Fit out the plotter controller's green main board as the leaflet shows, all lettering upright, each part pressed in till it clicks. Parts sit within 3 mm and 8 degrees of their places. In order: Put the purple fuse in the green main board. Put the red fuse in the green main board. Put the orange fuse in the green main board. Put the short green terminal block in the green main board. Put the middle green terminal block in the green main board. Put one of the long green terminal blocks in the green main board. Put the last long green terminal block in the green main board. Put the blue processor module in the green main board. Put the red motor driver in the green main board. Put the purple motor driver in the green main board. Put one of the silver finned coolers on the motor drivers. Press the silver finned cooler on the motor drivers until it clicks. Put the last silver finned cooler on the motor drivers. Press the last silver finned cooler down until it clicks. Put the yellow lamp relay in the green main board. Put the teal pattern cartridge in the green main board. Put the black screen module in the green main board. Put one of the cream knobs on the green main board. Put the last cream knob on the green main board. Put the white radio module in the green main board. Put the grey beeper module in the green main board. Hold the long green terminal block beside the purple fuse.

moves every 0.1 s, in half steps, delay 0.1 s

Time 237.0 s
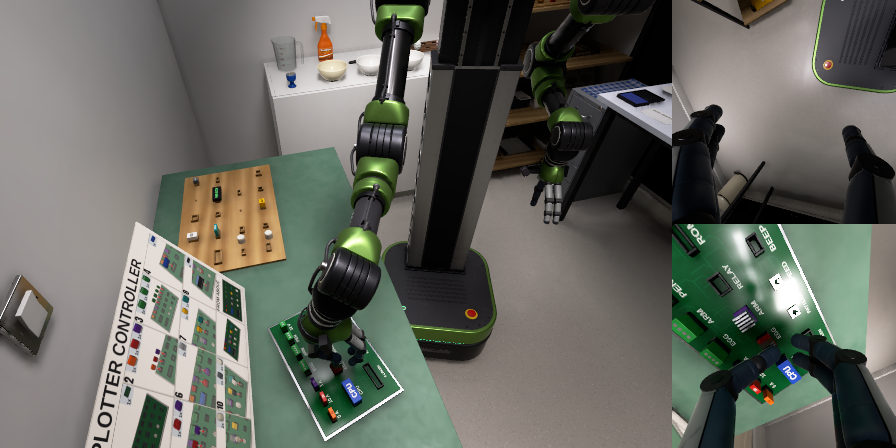C544 R495669337523597500597477505011t500488643i512516647m488516646e518608422 L641688457495593464513537592126t500575645i512426647m488426647e653615545

Rt500488505
Rt500487506
Rt500486506
R505522505t500485506
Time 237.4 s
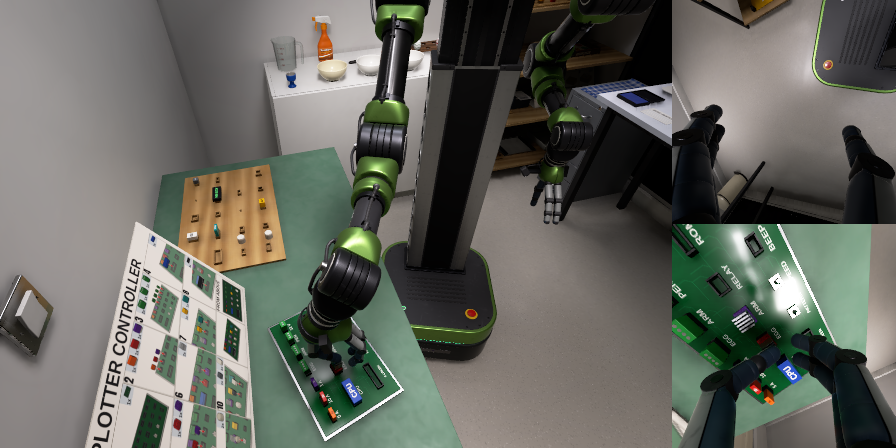C544 R495669337523597500597477504012t500487643i512516647m488516646e518608421 L642688458495593464513537592126t500575645i512426647m488426647e653615545

R503522505
R503520505t500484505
R501516506t500484505
R501510506t500484505
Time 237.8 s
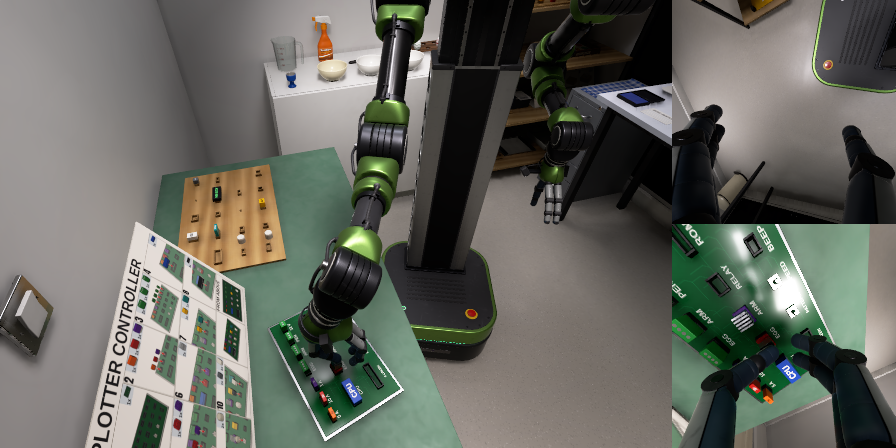C544 R495668337523597500597477504014t500486645i512516647m488516646e518608421 L642688458495593464513537592126t500575645i512426647m488426647e653615545

R501506506t500484505
R501506506t500485504
hold
R499508506
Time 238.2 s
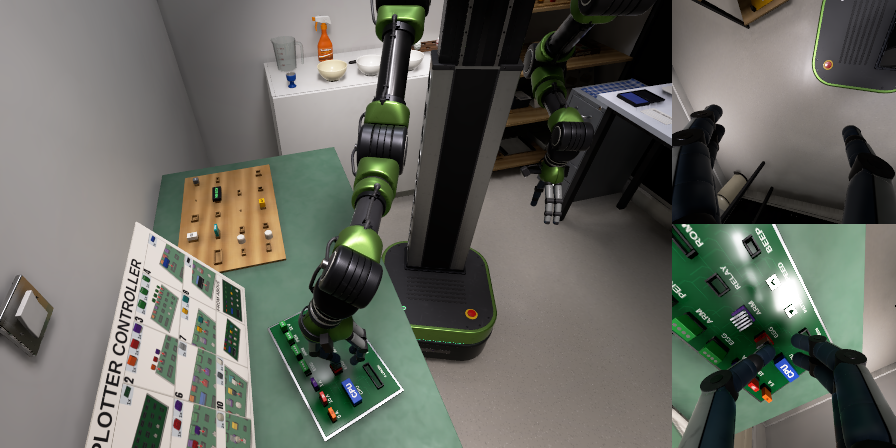C544 R496667337524597501597476504018t500481647i512516647m488516646e519609422 L642688457495593464513537592126t500575645i512426647m488426647e653615545

Rt500488502
Rt500489502
hold
Rt500490502
R496498509t500491501
R493484514500502500500t500490501i500502500m500502501
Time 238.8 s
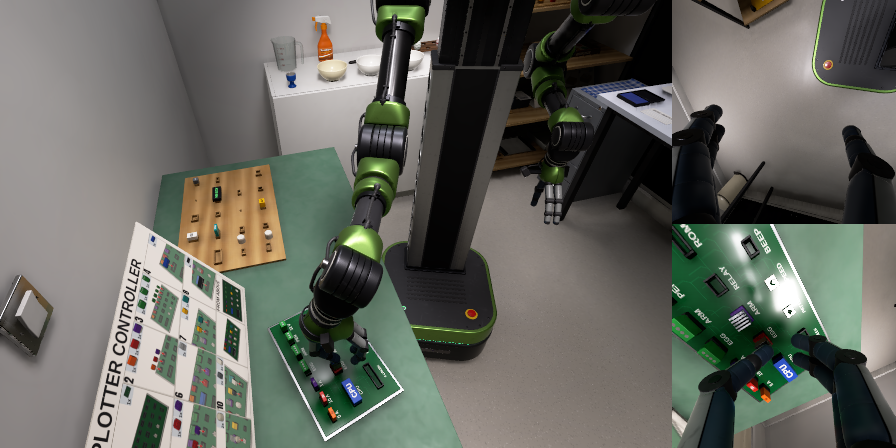C544 R496667337524597501597476504020t500480647i512516647m488516646e519609422 L642688457495593464513537592126t500575645i512426647m488426647e653615545

R481478537500504500500t500489500i500504500m500504500
R470476563498508502500t500494499
R456480597498508502500t500505498
R446486625496510503500t500509498
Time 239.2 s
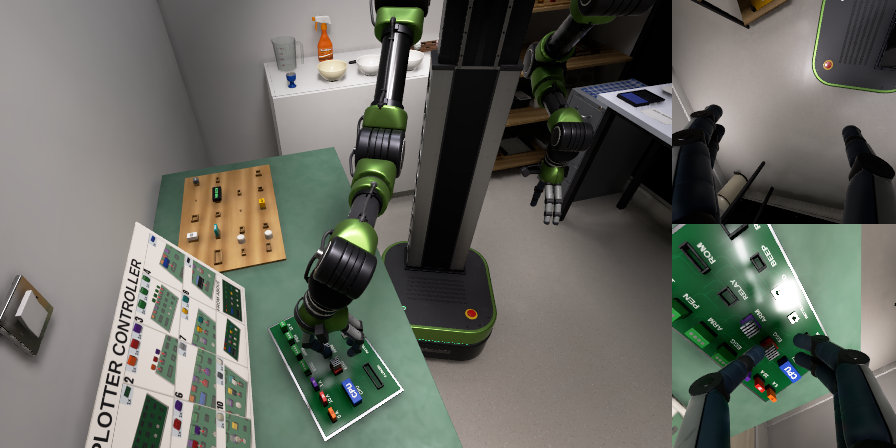C544 R493665342524597500597476502033t500469647i512519647m488519646e518613426 L641688457495593464513537592126t500575645i512426647m488426647e653615545

R434490646498510502500
R430494657498508502500
R427496664498508502500t500502500
R426498666500506502500
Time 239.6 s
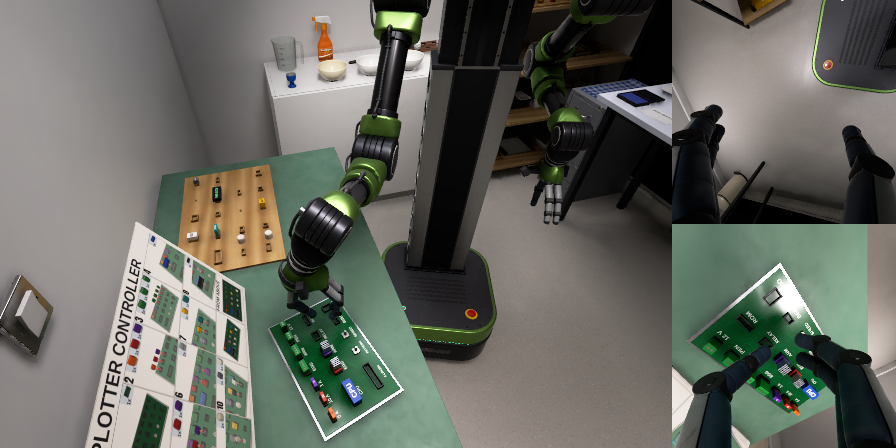C544 R483663362522597497597478498026t500478645i512520647m488520646e516627442 L641688457495593464513537592126t500575645i512426647m488426647e653615545

R426498666500506502500
R426498666500506502500
R426500666500508502500
R426500666500508502500
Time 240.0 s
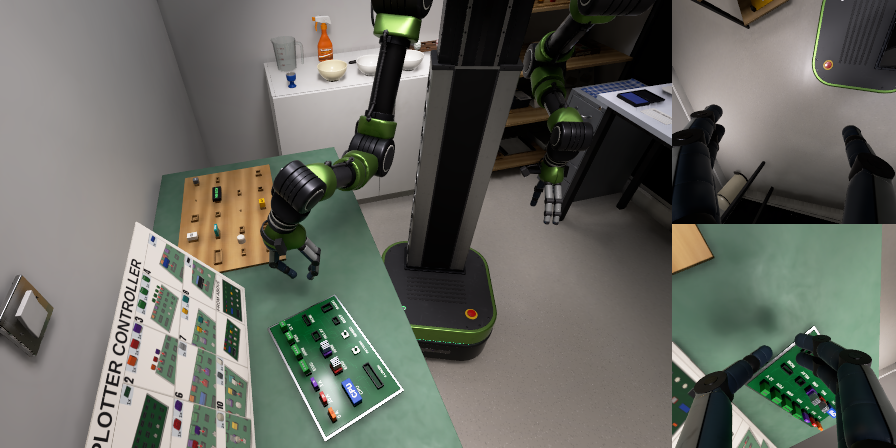C544 R471663388521598495598479494025t500478645i512520647m488520646e516636460 L641688457495593464513537592126t500575645i512426647m488426647e653615545

R425500664500506502500
R425500664499506504500
R425500664499506504500
R425500664499508504500
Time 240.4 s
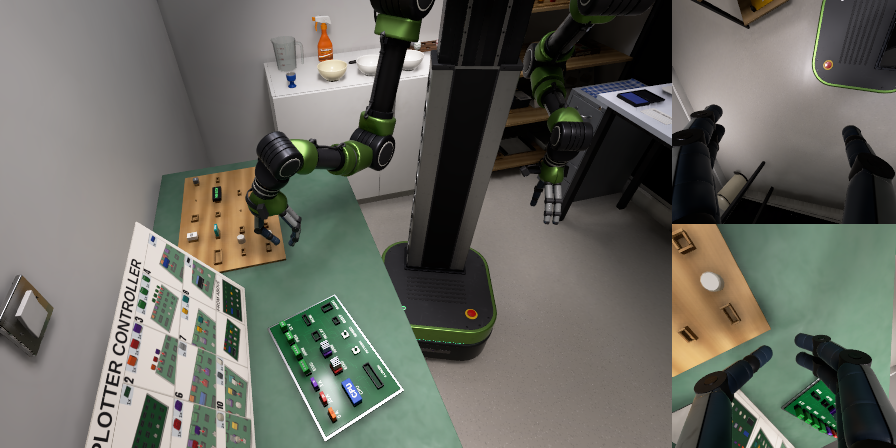C544 R458663415520598493597480491025t500479645i512520647m488520646e518640474 L641688457495593464513537592126t500575645i512426647m488426647e653615545

R427502664501508504500
R427502662501508504500
R433504650501508504500
R440508635499510504500
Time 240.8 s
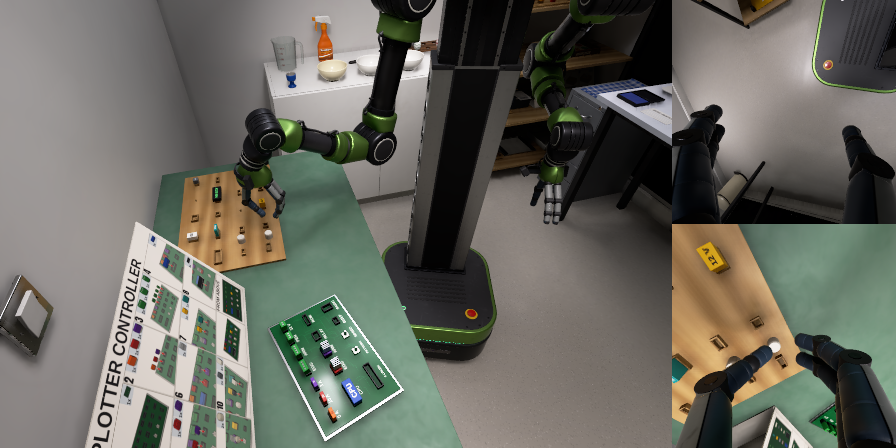C544 R446663441518598492597481487025t500479645i512520647m488520646e519642484 L641688457495593464513537592126t500575645i512426647m488426647e653615545

R452516608499510504500
R465524579499508504500
R481526547501506504500
R491522524
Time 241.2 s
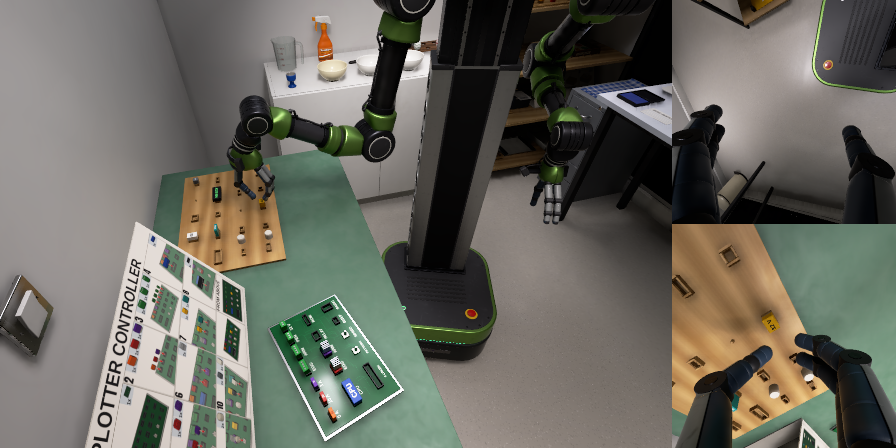C544 R437665459516598490597483482025t500479646i512520647m488520646e520643488 L641688457495593464513537592126t500575645i512426647m488426647e653615545

R498514509
hold
hold
hold
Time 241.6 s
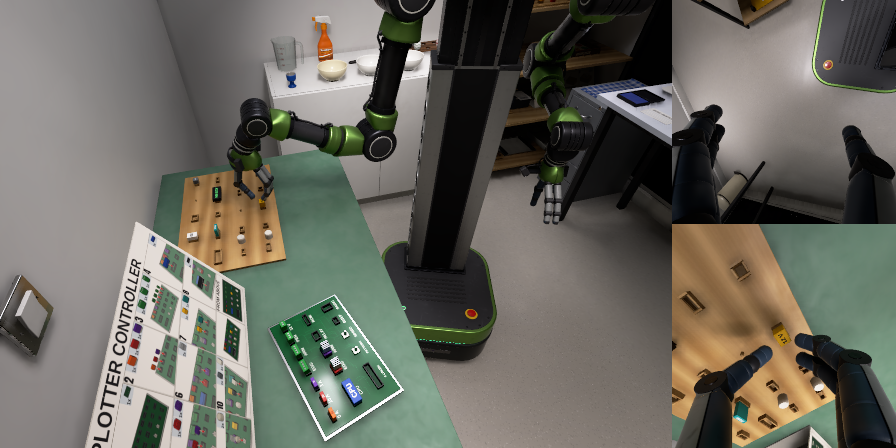C544 R436668462514598490597484480025t500479646i512520647m488520646e521643489 L641688457495593464513537592126t500575645i512426647m488426647e653615545

hold
hold
R502500500
R504500497
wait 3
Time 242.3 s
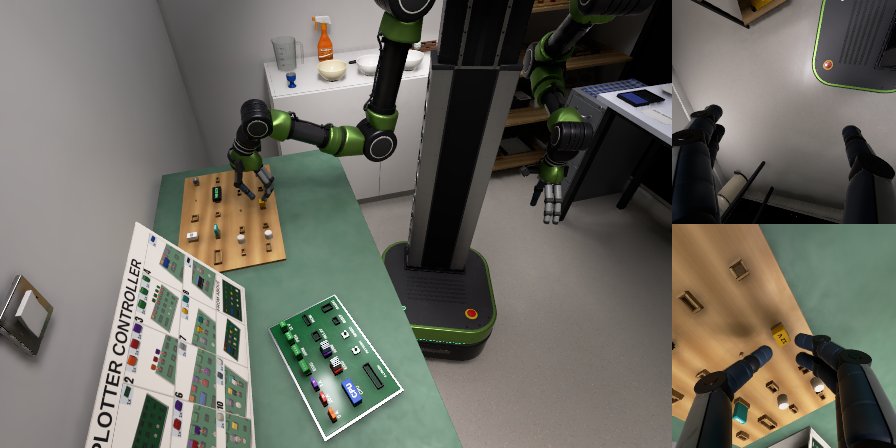C544 R436669462514598490597484480025t500479646i512520647m488520646e521643489 L641688457495593464513537592126t500575645i512426647m488426647e653615545

R502508502
R504518501
R504528501
R504530499t500504500i500495500m500496500
R502526500t500505500i500494500
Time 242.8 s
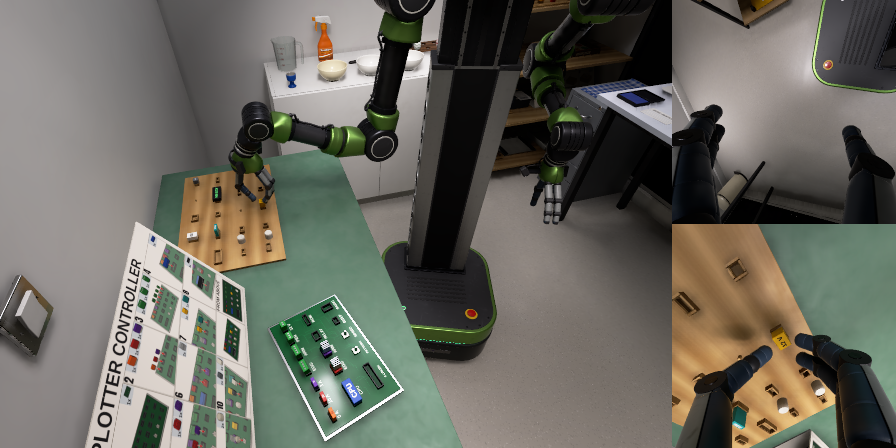C544 R436671462514598490597484480025t500479646i512520647m488520646e522643489 L641688457495593464513537592126t500575645i512426647m488426647e653615545

R502520500t500505500m500496500
Rt500505500i500494500m500496500
Rt500505500i500494500m500496500
Rt500505500i500494500m500496500
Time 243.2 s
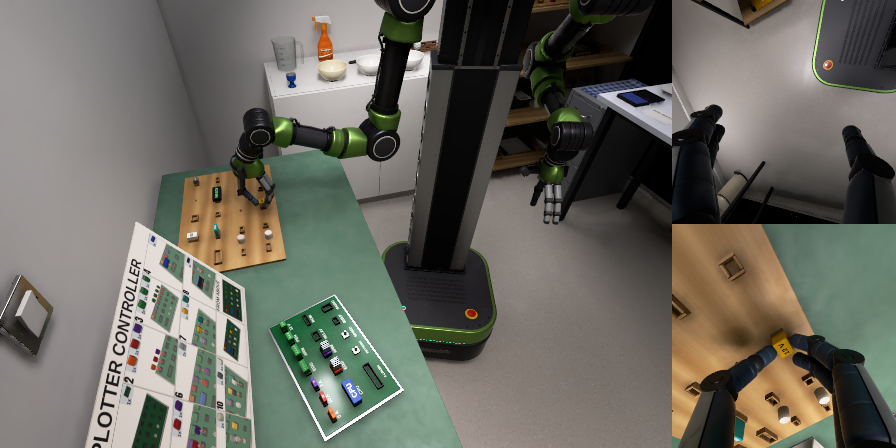C544 R436675462514598490597484480014t500484646i512514647m488516646e523643490 L641688457495593464513537592126t500575645i512426647m488426647e653615545

Rt500499500i500499499m500496500
Rm500496501
Rt500499499m500496500
Rm500495500
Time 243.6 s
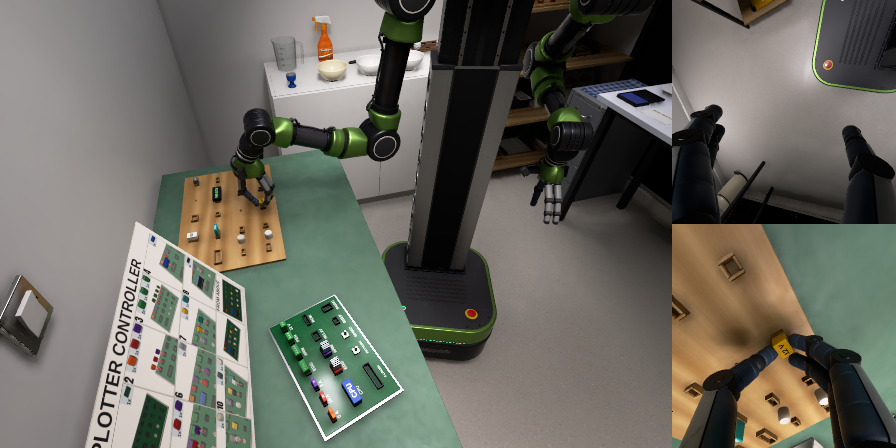C544 R436675462514598490597484480011t500484646i512513647m488511647e524643490 L641688457495593464513537592126t500575645i512426647m488426647e653615545

R500500500m500494500
Rt500504499i500497499m500498499
Rt500508497i500493497m500496497
Rt500513495i500490496m500494496
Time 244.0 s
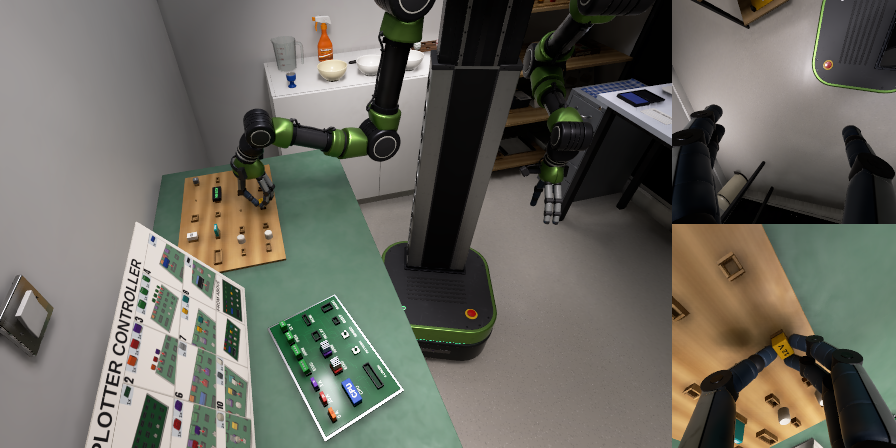C544 R436675462514598490597484480008t500484645i512513647m488506647e524643490 L641688457495593464513537592126t500575645i512426647m488426647e653615545

Ri500489496m500494497
R502490500t500516492i500483493m500491495
R502472500t500520489i500479490m500488493
R506450491500498500500t500515493i500483493m500493497
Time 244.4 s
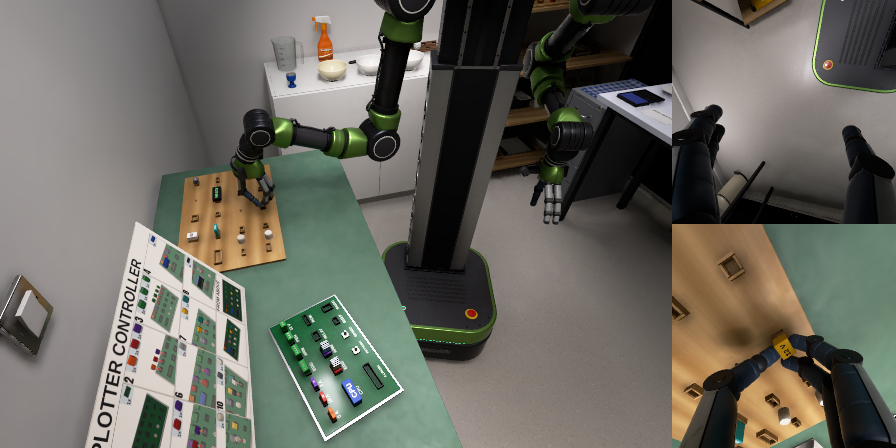C544 R436675462514598490597484480003t500488644i512513647m488503644e523643490 L641688457495593464513537592126t500575645i512426647m488426647e653615545

R513430473500496498500t500513495m500496499
R525424440500492498500
R539432400502490498500
R555450366502488498500
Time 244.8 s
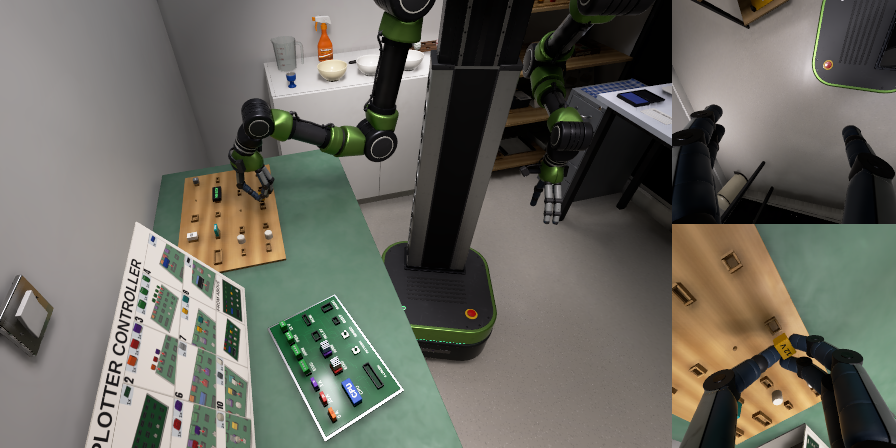C544 R438666459515598490597484482002t500489644i512513647m488502644e521643488 L641688457495593464513537592126t500575645i512426647m488426647e653615545

R563468346502488498500i500482492
R567480335500488498500
R568488333500490498500t500515493i500480491m500494497
R570492331500490498500t500517491i500478490m500492496
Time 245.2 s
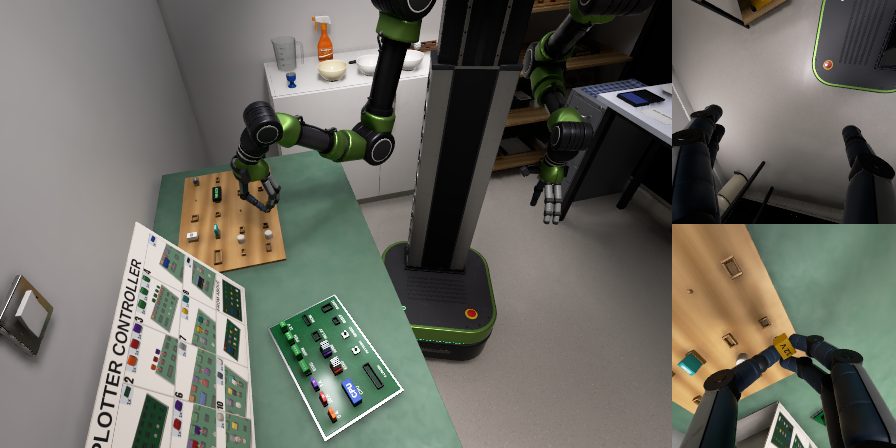C544 R447659436516598493598483488002t500489644i512513647m488502644e518642481 L641688457495593464513537592126t500575645i512426647m488426647e653615545

R570494331500490498500t500520490i500476489m500490495
R572496330500492498500
R572498330500492498500i500476488
R570500333500492500500
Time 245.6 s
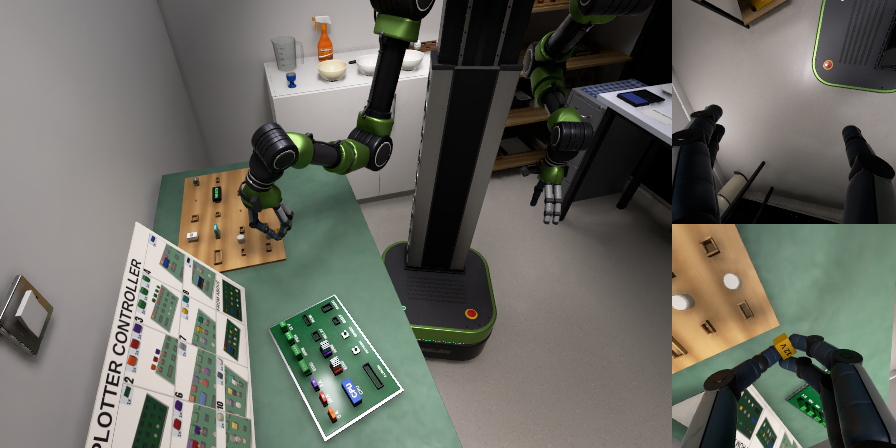C544 R458658409517598494598482493001t500489644i512513647m488501644e515639470 L641688457495593464513537592126t500575645i512426647m488426647e653615545

R570502333500490500500
R570506333498490498500
R570510333498488498500
R564520344500488498500
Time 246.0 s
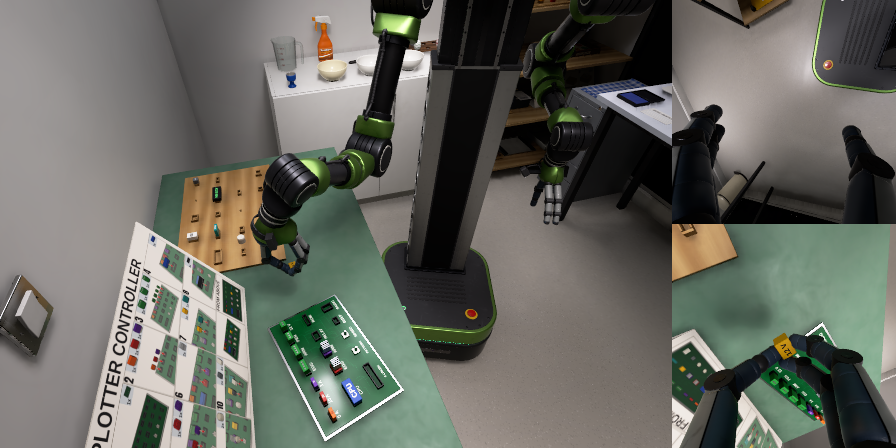C544 R469659382518598496598482498001t500489644i512513647m488500643e514633454 L641688457495593464513537592126t500575645i512426647m488426647e653615545

R558532364500488498500
R544544395500490500500
R529554433498492500500
R516552466
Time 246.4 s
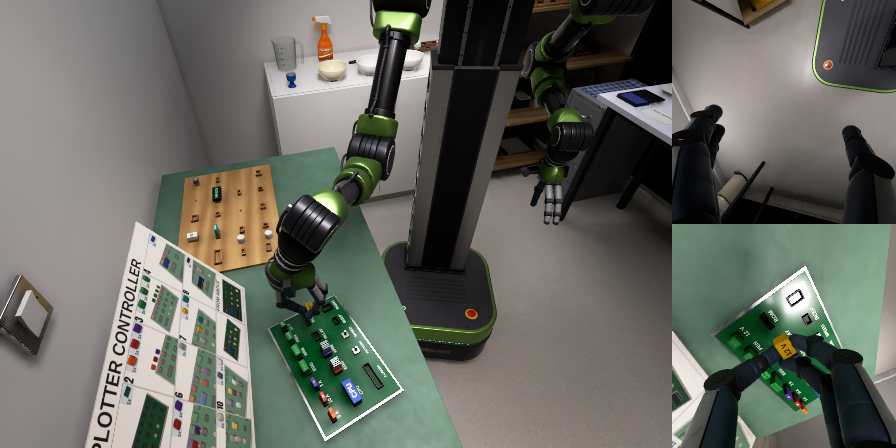C544 R478664358519598498598481504001t500489644i512513647m488500643e515624439 L641688457495593464513537592126t500575645i512426647m488426647e653615545

R506540489i500475487m500492496
R502524498
Rt500514494i500479490m500496498
Rt500512495i500480491m500498499
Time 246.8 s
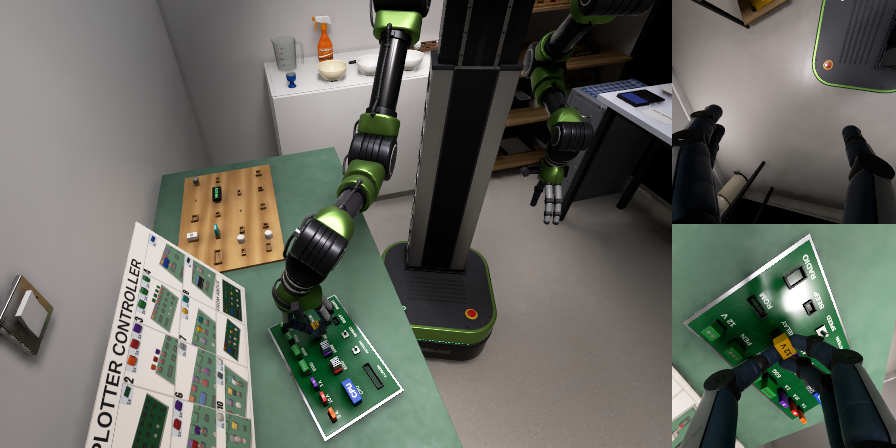C544 R480671354519598498598481507001t500489644i512513646m488500643e515623437 L641688457495593464513537592126t500575645i512426647m488426647e653615545

hold
hold
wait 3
R499498504
hold
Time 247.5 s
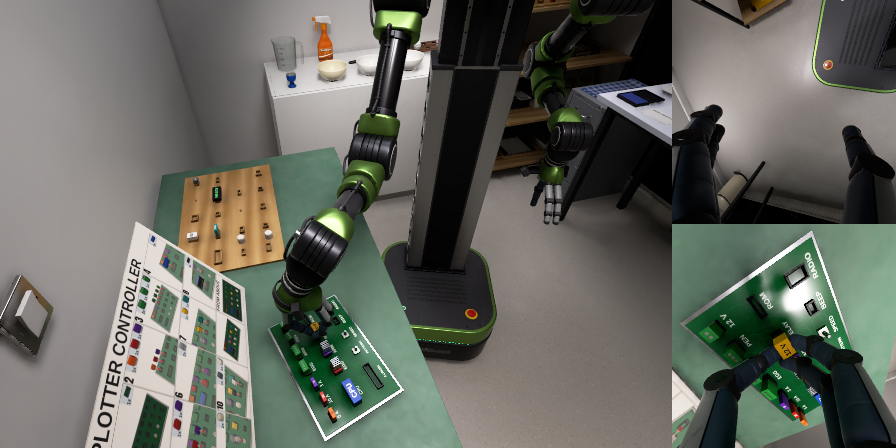C544 R480671354519598497598481507002t500489644i512513647m488501644e515623438 L641688457495593464513537592126t500575645i512426647m488426647e653615545

hold
hold
hold
R500500500504496501500
R501502496509494502500
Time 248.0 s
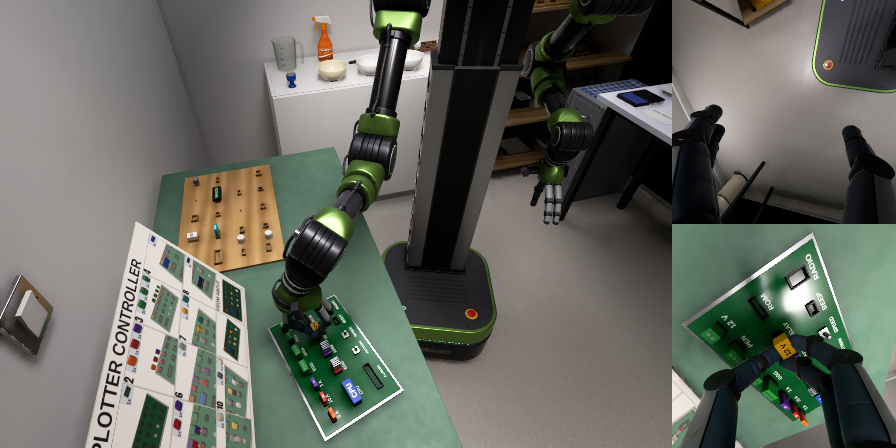C544 R480671354519598497598481507002t500489644i512513647m488501644e515623438 L641688457495593464513537592126t500575645i512426647m488426647e653615545

R501502496509494502500
R502502498
R500502502502498502500
R500500502i500479490m500498499
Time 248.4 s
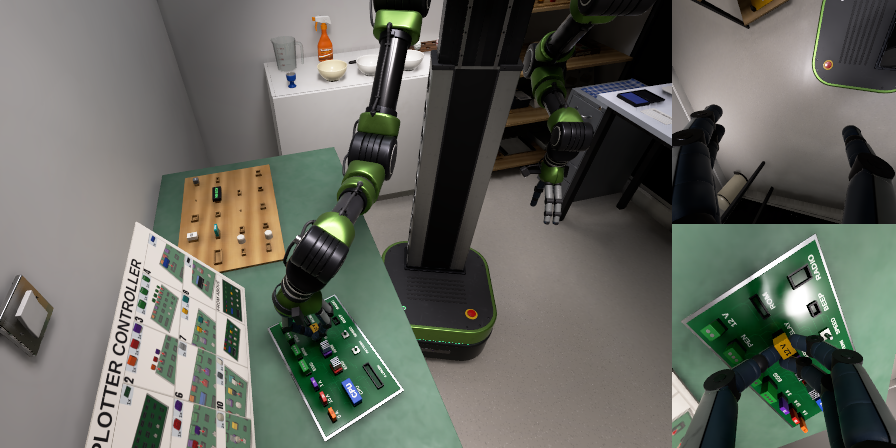C544 R480672353518598502598482509002t500489644i512513647m488501644e515621435 L641688457495593464513537592126t500575645i512426647m488426647e653615545

hold
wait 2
R502502500
R502504500500498500500
R502508500
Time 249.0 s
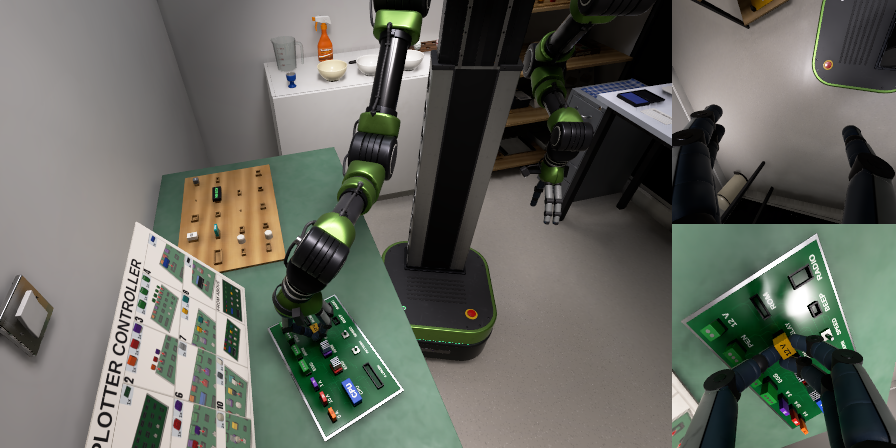C544 R480673353518598502598482509002t500489644i512513647m488501644e515621435 L641688457495593464513537592126t500575645i512426647m488426647e653615545

R500510502
hold
Rt500514493i500477488m500496498
R500506502t500517492i500475487m500494497
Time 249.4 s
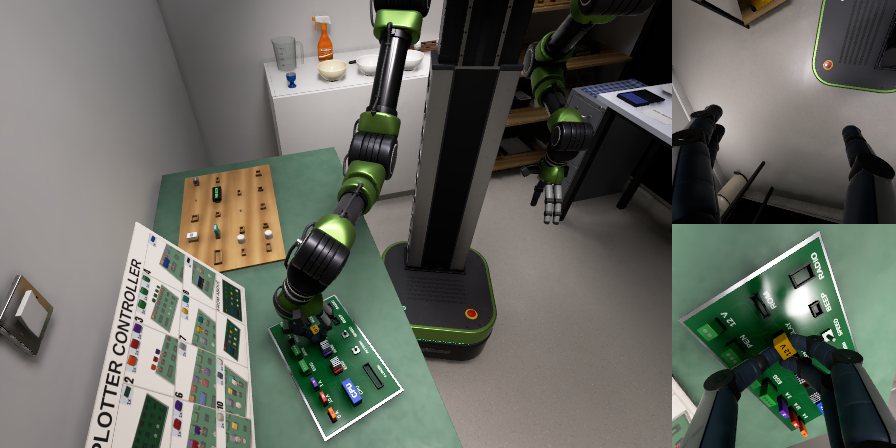C544 R480673353518598502598482510002t500489644i512513646m488501644e515621435 L641688457495593464513537592126t500575645i512426647m488426647e653615545

Rt500519491i500474486m500493497
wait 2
R501506504
R501510504
R501516504
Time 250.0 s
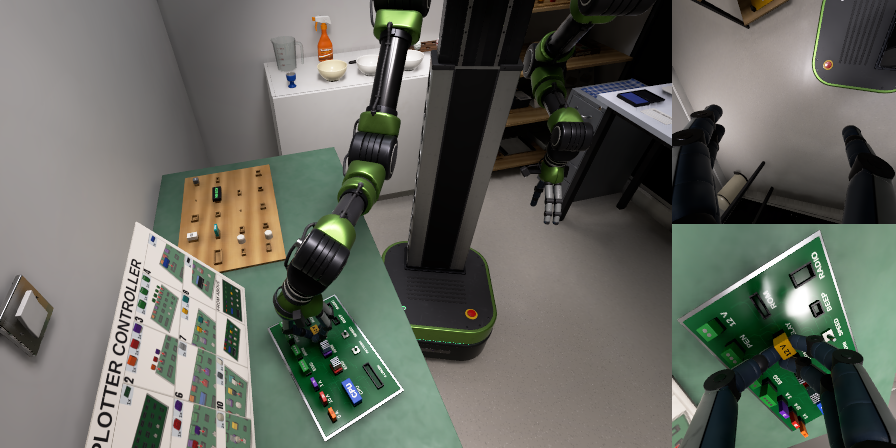C544 R480674353518598502598482510001t500489644i512513646m488501644e515621435 L641688457495593464513537592126t500575645i512426647m488426647e653615545

R501520504
R501524504
R501526504
R501528504
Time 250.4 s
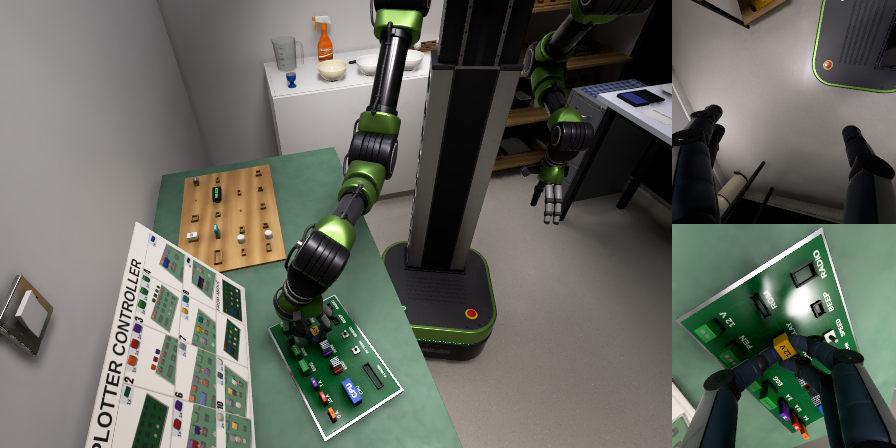C544 R480675353518598502598482510000t500489644i512513646m488500644e515621435 L642688457495593464513537592126t500575645i512426647m488426647e653615545

R501526504
R501526504t500520490i500479492m500489494
R498502498500500500500
R500502500
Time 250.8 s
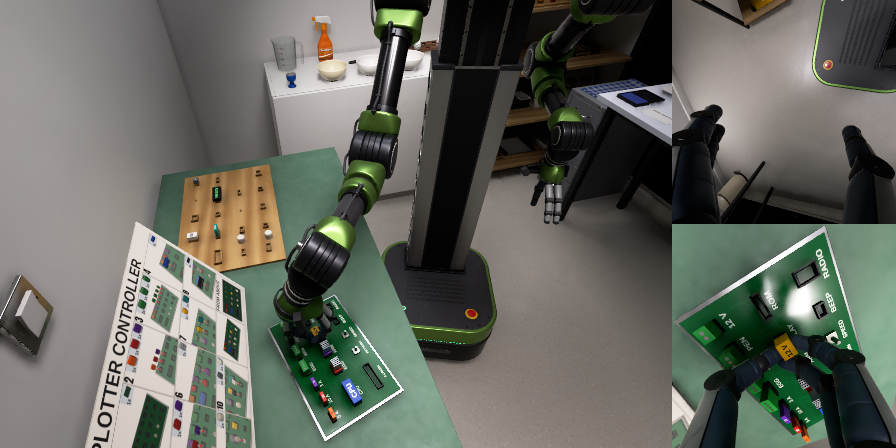C544 R480676353517598502598483510000t500491643i512514646m488499643e515621435 L642688458495593464513537592126t500575645i512426647m488426647e653615545

hold
R502502502
hold
hold
Rt500517491m500492495
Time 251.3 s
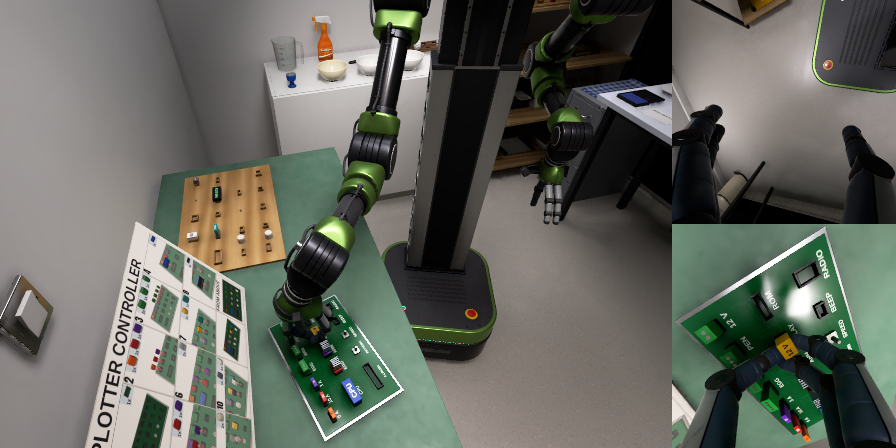C544 R480675353517598502598483510000t500491643i512515647m488499643e515621435 L641688457495593464513537592126t500575645i512426647m488426647e653615545

R503502504t500508496i500489496m500496498
R503500504500502500500t500499500i500500501m500501500
R507500503t500499500i500502500m500502500
R509500504t500498500i500503500m500503500
Rt500498500i500503499m500504500
hold
Ri500499500m500503501
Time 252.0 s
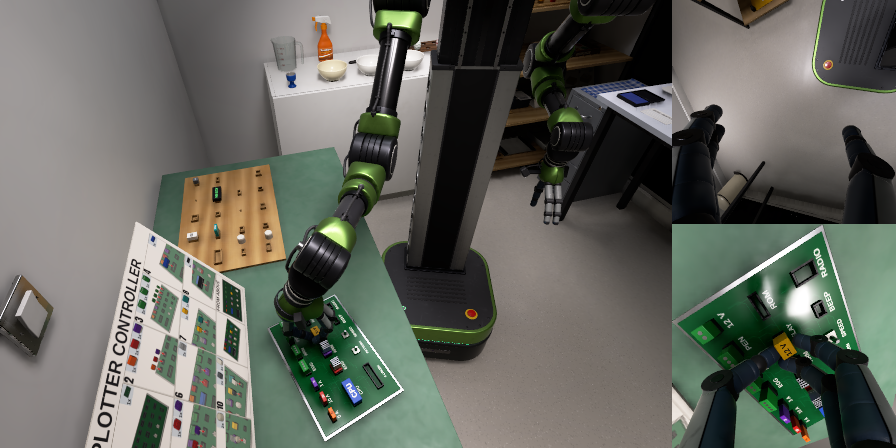C544 R480675353517598502598483509006t500487643i512518647m488501643e516622436 L641688457495593464513537592126t500575645i512426647m488426647e653615545

hold
Rt500501499
hold
R503492504
R503474504t500502499
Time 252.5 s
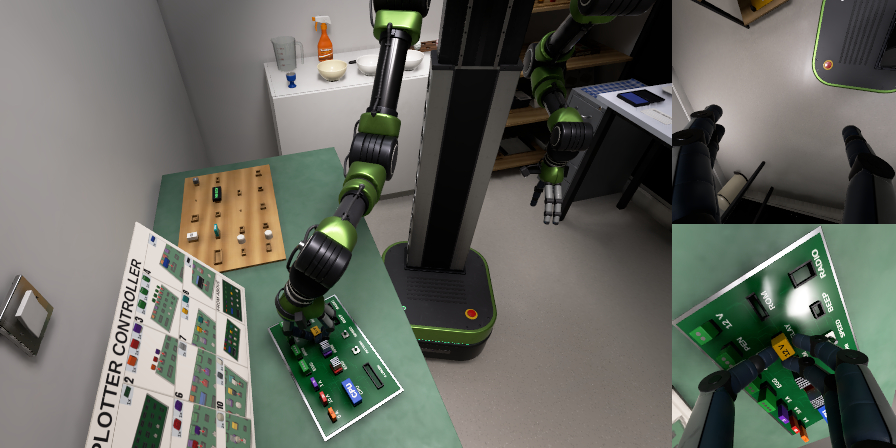C544 R481675353517598502598483509008t500486643i512517647m488504643e516622436 L641688457495593464513537592126t500575645i512426647m488426647e653615545

R493454514500498500500
R478438531500498502500
R453438559501496504500t500503499
R426450588501496504500t500499502m500509502
